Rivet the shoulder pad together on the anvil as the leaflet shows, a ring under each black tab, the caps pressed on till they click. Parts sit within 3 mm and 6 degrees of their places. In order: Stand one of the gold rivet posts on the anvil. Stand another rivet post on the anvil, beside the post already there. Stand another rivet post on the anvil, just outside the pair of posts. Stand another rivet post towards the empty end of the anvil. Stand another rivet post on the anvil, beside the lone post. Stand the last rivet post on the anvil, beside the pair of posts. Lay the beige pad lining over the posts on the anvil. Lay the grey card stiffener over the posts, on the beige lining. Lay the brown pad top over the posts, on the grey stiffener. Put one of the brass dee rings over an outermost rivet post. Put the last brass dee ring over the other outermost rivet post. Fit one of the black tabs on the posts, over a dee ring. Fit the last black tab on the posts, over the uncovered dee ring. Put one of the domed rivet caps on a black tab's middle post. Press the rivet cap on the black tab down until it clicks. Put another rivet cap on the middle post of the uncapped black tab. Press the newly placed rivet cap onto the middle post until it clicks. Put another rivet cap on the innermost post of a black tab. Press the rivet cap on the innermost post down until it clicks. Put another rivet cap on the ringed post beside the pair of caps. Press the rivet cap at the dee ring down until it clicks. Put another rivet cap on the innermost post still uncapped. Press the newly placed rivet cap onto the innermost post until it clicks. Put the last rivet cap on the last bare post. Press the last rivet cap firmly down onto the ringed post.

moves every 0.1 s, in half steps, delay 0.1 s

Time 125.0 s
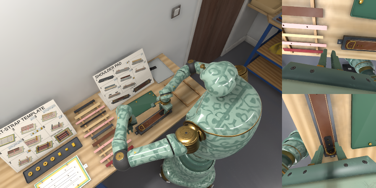C556 R530804415499600500436499577037e577749471 L472797373508598485588500547014e471730310

R499412496493446504500
R499398496491438504500
R499388496491432504500
R500386498491430504500
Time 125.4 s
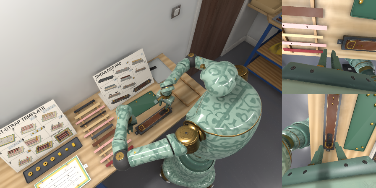C556 R529787415497600495414500551037e576739475 L472797373508598485588500547014e471730310

R500386502488430503500
R501390512488430501500
R500406539487430499500
R497428571489430499500
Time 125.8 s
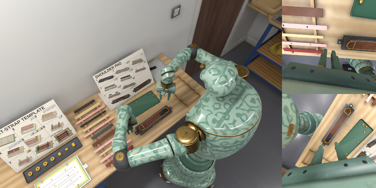C556 R529764416500599486400500501037e575723479 L472797373508598485588500547014e471730310

R497458594489430499500
R496482606489428497500
R495496613490428494500
R495500613492430494500
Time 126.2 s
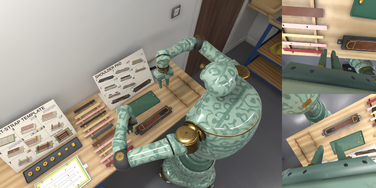C556 R528754434511597480413500451037e583710484 L472797373508598485588500547014e471730310

R495500613494430493500
R496500614496428493500
R496500616498428492500
R494500617498428490500
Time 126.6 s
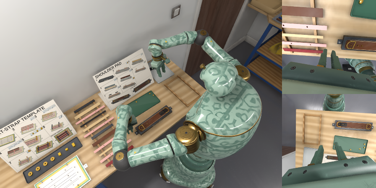C556 R527753461528595485454499411037e583699482 L472797373508598485588500547014e471730310

R495500619499428490500
R495500619501428489500
R494500621504428491500
R492500622506428490500
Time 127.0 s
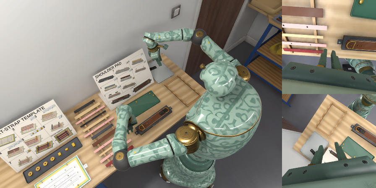C556 R525753487539592500504498400037e575695474 L472797373508598485588500547014e471730310

R492500622508426490500
R490500622510426489500
R488506623510428489500
R488518616510428491500
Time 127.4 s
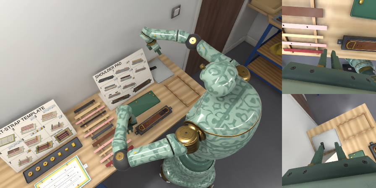C556 R523753513539589524554499416037e567703469 L472797373508598485588500547014e471730310

R488548598512428491500e517538527
R489578577513428493500e544526551
R485600547513426495500
R486608520514426499500
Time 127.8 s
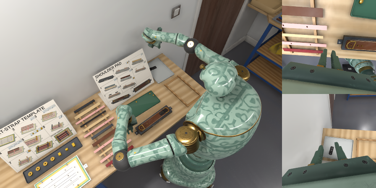C556 R521762530528585544585499448037e570708474 L472797373508598485588500547014e471730310

R486614503513428501500
R487614497511428501500
R487614497511428501500
R486608495511432503500
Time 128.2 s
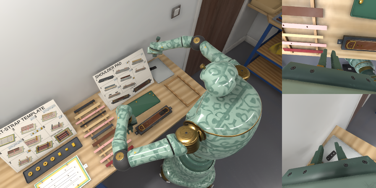C556 R518788534498580560600499504037e586716487 L472797373508598485588500547014e471730310

R488596493509440504500
R492580492505448505500
R494562491503462503500
R496546491502476501500
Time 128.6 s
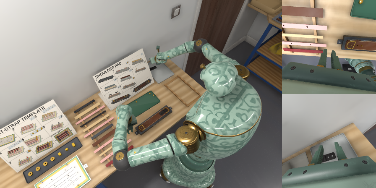C556 R516805534474576560592500540037e591724489 L472797373508598485588500547014e471730310

R496526493500488502500
hold
hold
hold
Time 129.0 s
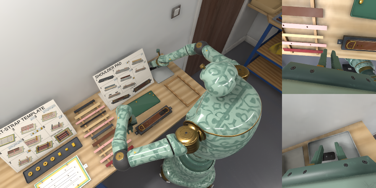C556 R516812533467575557587500550037e592728489 L472797373508598485588500547014e471730310

hold
R508494498493514498500
R518488498486530493500
R530486495480542493500
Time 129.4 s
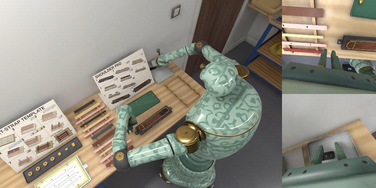C556 R517811533472578556590501543037e592728489 L472797373508598485588500547014e471730310

R541492490475550492500
R549494490471556493500
R550496487468560496500
R550496485467560500500
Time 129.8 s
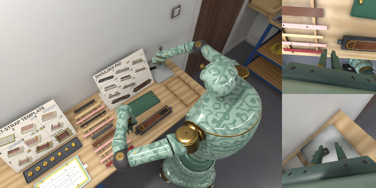C556 R526809531496588547600501507037e589726488 L472797373508598485588500547014e471730310

R549496483468560504500
R548496486469562508500
R546498486469562510500
R544498485470560514500
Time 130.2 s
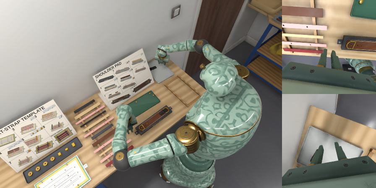C556 R537809528509598520590501457037e593726490 L472797373508598485588500547014e471730310

R542496485471560518500
R540494488474560521500
R538494488479560522500
R537494491481556523500
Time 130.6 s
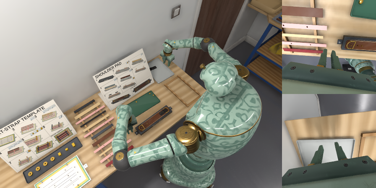C556 R545808525498600500563501422037e607726495 L472797373508598485588500547014e471730310

R533494492483552523500
R526494496489544521500
R519494495494534516500
R512496497496518509500
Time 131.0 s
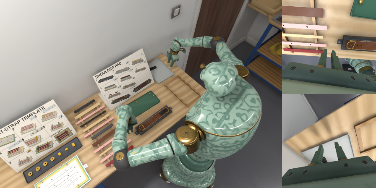C556 R551807524484598494536500407037e619727497 L472797373508598485588500547014e471730310

hold
hold
R500500500500500500500
hold
B500500501
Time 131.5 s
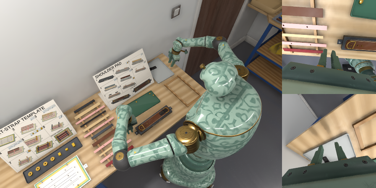C556 R551807524481598494531500405037e623727497 L472797373508598485588500547014e471730310

B504498511
B510494528
B514492543
B516491548
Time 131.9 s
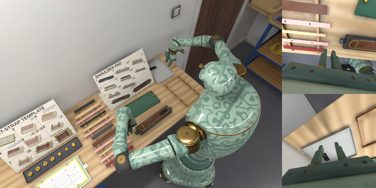C556 R542806524481598493537500407037e618727500 L471797369509598485586500552014e473730308

B514492541
R501496498 B508496525
hold
hold
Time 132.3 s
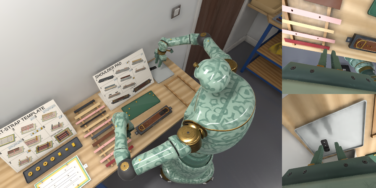C556 R524807523482598491546500411037e599727508 L469797362511598486580500560014e478730299

hold
hold
hold
hold
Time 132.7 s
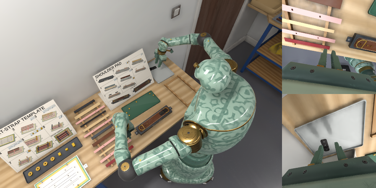C556 R524807523482598491546500411037e600727508 L469797362511598486580500560014e478730300

R500498500
R488502503
R475506506
R467512508
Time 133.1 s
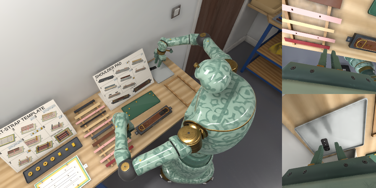C556 R522807523482598491546500411037e596728507 L469797362511598486580500560014e478730300

R468518510500500502500
R479524507
R492524502
R498514500
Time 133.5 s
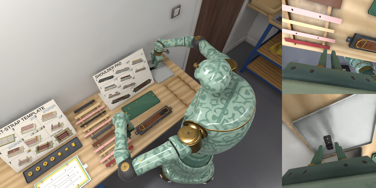C556 R517812525481598491546500411037e590732504 L469797362511598486580500560014e478730300

hold
R502500500500502500500
hold
hold
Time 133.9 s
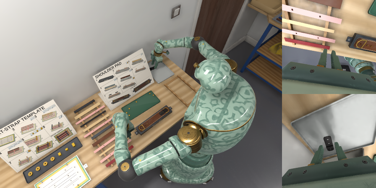C556 R517813525481598491545500411037e590732504 L469797362511598486580500560014e478730300

R502516500
R502530500
R500528500
R500514500
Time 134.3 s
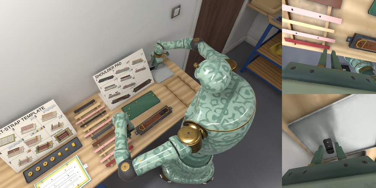C556 R517817525481598491545500411037e589734503 L469797362511598486580500560014e478730300

hold
hold
R500500500500500500463
hold
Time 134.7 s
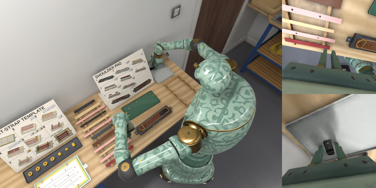C556 R517818525481598491545500411037e589735503 L469797362511598486580500560014e478730300

hold
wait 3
R500488500
R502476500
R502464500500498500500
